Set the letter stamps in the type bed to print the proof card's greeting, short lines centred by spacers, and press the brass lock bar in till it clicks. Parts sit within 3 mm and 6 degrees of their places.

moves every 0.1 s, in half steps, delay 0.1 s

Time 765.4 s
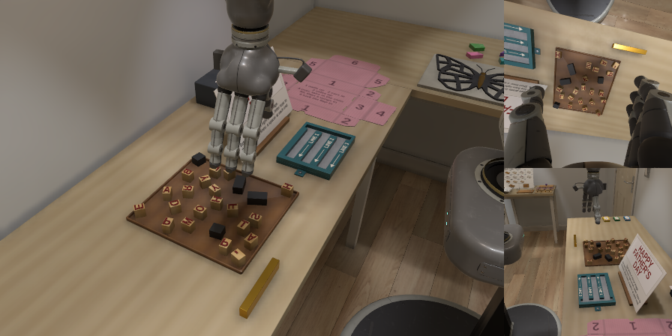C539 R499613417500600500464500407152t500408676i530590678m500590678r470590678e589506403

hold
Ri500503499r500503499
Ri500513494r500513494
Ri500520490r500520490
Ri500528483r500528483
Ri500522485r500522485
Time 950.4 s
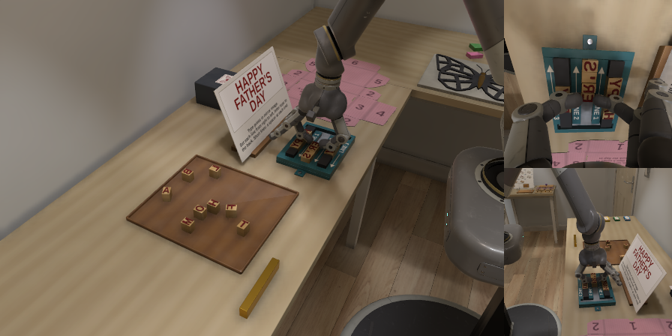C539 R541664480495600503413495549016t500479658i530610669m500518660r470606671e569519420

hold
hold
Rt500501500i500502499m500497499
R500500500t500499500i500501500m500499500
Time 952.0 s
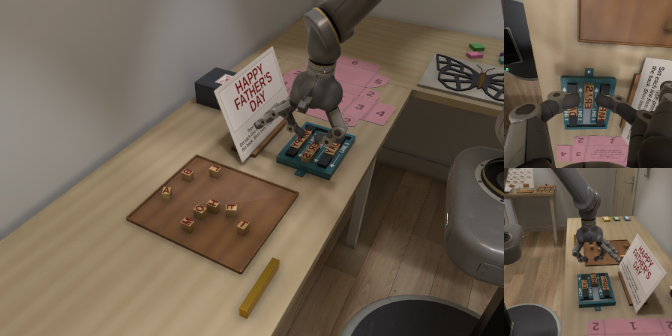C539 R533648461495600503413494549024t500476658i530623658m500522661r470622660e580510404

R417500425498498499500
R409500431
R399502436499498502500
R388506441
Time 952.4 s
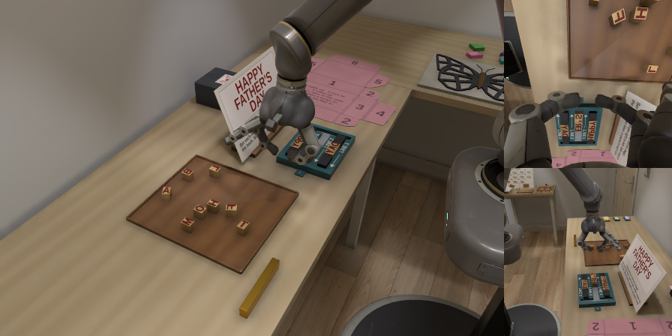C539 R512648443496600503412495548023t500476658i530625657m500522660r470621660e571514395

R382510448
R384512457499498502500
R403512469
R431512480
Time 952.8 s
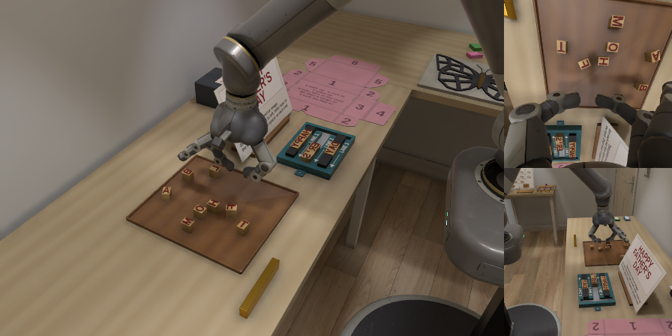C539 R490650433496600503412495547023t500476658i530625657m500522660r470621660e560521391

R464510493
R487506500
hold
hold
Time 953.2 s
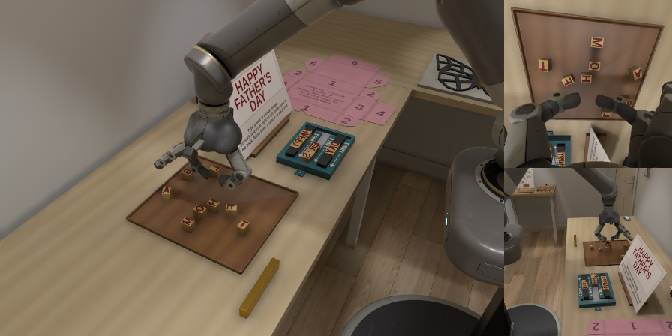C539 R480652430495600503412494547023t500476658i530625657m500522660r470621660e554526390

hold
hold
hold
R497510495
R495522488
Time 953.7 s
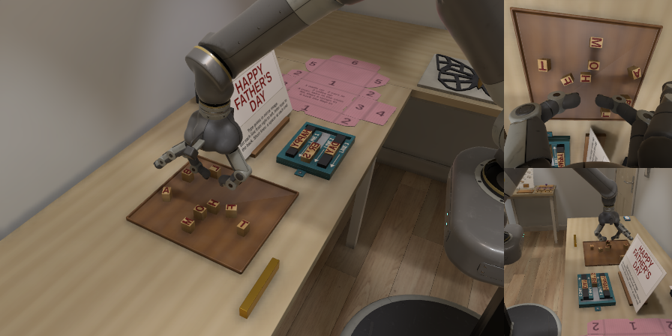C539 R480652430494600503412494547023t500476658i530625657m500522660r470621660e554526390

R495536484e481518486
R495546484502502501500
R495546488
R496540492
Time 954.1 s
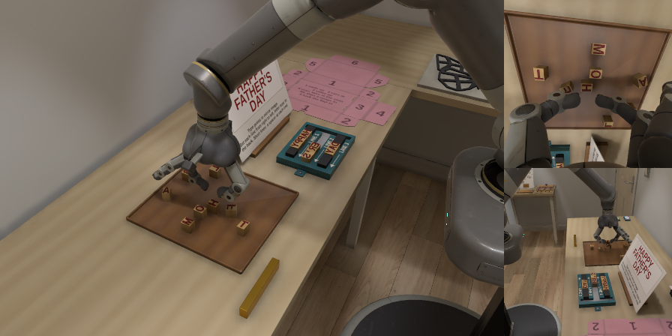C539 R478661426495600503412494547023t500476658i530625657m500522660r470621660e549531387

R499526497
R499512497t500504500m500496500r500503497
R500504500t500504500m500495500
R501504503t500504501
